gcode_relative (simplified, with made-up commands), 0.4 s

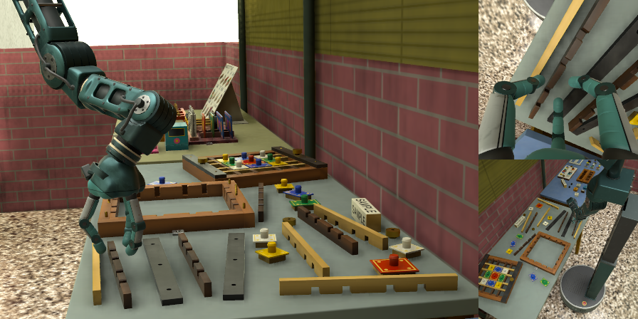R 272 -359 65, 0 0 -100, 100 9 0, 44, tips 0 -34 153, 25 14 153, -25 14 153. Base. Camera 272 -1560 438, 18 97 -19, 98 -19 -3

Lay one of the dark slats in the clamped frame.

G91 G1 X-1.5 Y1.4 Z-3.0 A0.0 B0.0 C0.0 S37.8
M100 (thumb) 0.0 0.0 0.3
M100 (index) -0.4 0.0 0.4
M100 (middle) 0.3 0.1 0.4
